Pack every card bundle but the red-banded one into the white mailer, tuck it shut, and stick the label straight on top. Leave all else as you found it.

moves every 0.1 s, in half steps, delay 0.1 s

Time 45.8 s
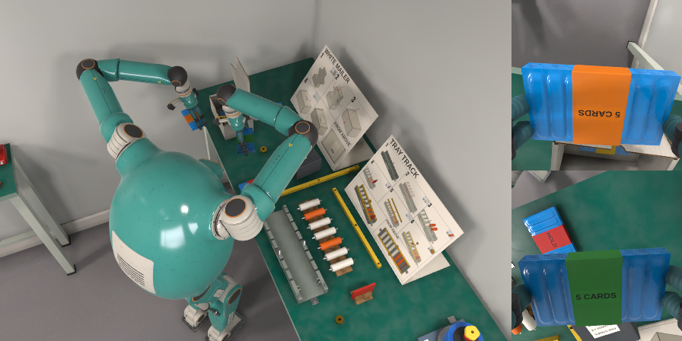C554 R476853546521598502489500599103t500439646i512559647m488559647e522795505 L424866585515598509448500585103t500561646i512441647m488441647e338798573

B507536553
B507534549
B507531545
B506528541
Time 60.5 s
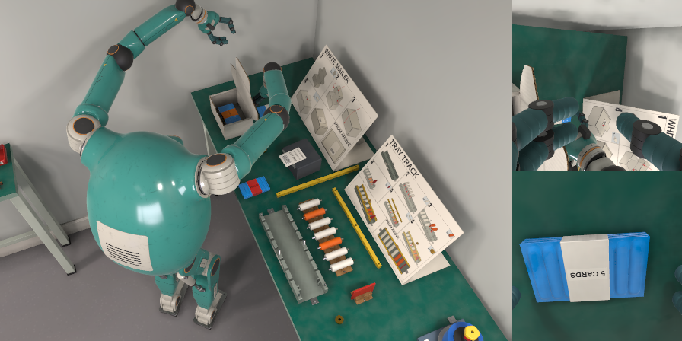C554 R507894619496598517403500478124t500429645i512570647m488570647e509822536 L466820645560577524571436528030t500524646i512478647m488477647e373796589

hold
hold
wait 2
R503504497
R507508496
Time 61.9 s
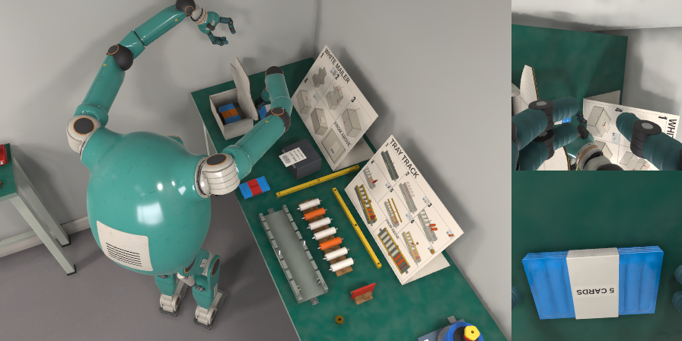C554 R509899618496598517403500478124t500429645i512570647m488570647e510825535 L466820645560577524571436528030t500524646i512478647m488477647e373796589

R500510500
R500510500
R500512500
R500500500
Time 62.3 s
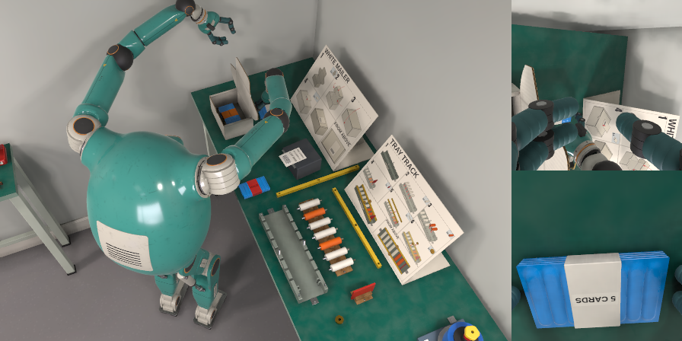C554 R509900618496598517403500478124t500429645i512571646m488570647e509826536 L466820645560577524571436528030t500524646i512478647m488477647e373796589

hold
R499500501i500499500
hold
hold
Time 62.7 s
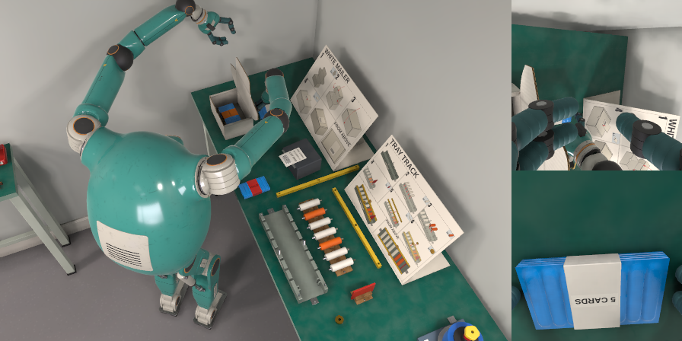C554 R509900618496599517403500477123t500429645i512570646m488570647e509826536 L466820645560577524571436528030t500524646i512478647m488477647e373796589

hold
Rt500502500i500497500m500498500
Rt500511500i500489500m500490500
Rt500512500i500487500m500488500
Rt500511500i500486501m500489500
Rt500499501i500498501m500501500
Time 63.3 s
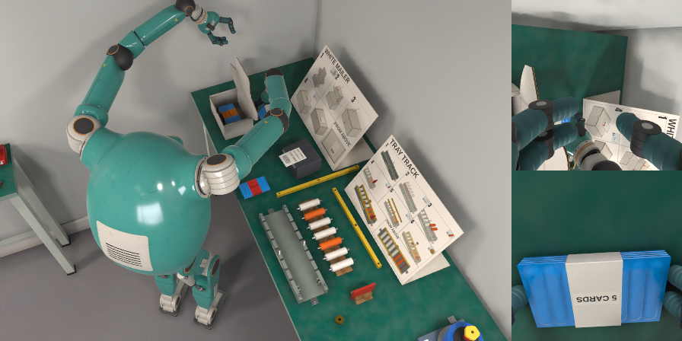C554 R508900618496598517403500478105t500438645i512561646m488560646e509826536 L466820645560577524571436528030t500524646i512478647m488477647e373796589

R501502501t500502503i500496502m500496502
Rt500510503i500491502m500491502
Rt500514502i500487502m500488502
Rt500514501i500485501m500487501
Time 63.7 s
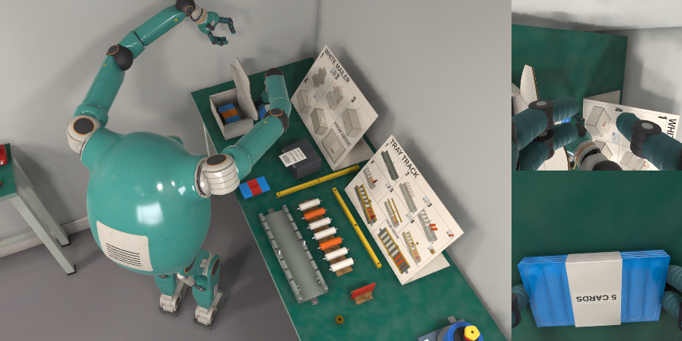C554 R508900618496599517403499478103t500439646i512559647m488559647e509826536 L466820645560577524571436528030t500524646i512478647m488477647e373796589

Rt500515501i500485501m500486501
Rt500515501
Rt500516501i500485501
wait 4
R501480501 L506500503
R501456499 L511500502
R507426493501510499500
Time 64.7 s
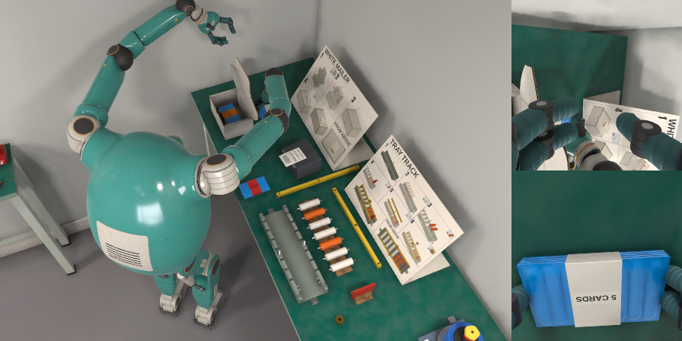C554 R509895618496598517403500478103t500439646i512559646m488559647e511823535 L467820645560577524571436528030t500524646i512478647m488477647e375796588

R512412481500520500500
R517404470500526500500
R519406460500530500500e551442460
R515410451500532500500e548442455 L501502501
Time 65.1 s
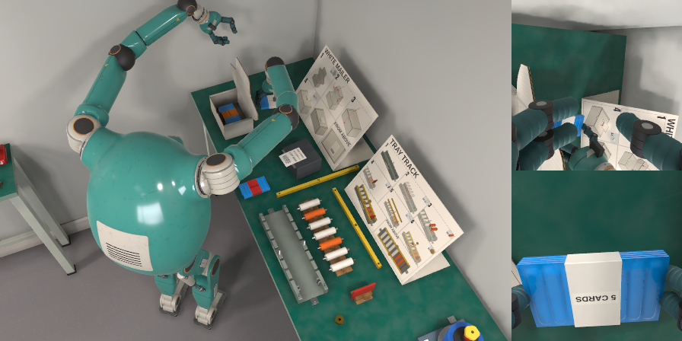C554 R512878613500598518400501493103t500439646i512558646m488559647e521812528 L467820645560577524571436528030t500524646i512478647m488477647e375796588

R511412444499532501500e544448453
R502414439499530501500e540450452
R495420435499530501500
R485422431500532500500
